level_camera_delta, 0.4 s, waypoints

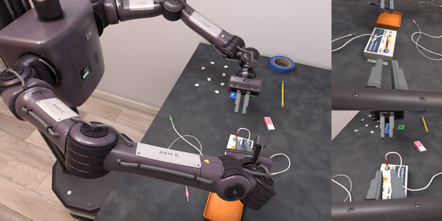R 226 594 407, 16 47 87, 98 0 -18, 13. L 263 621 577, -23 46 -85, -96 0 27, 15. Camera 706, 0 73 68, 100 0 0

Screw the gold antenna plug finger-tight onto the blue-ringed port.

done
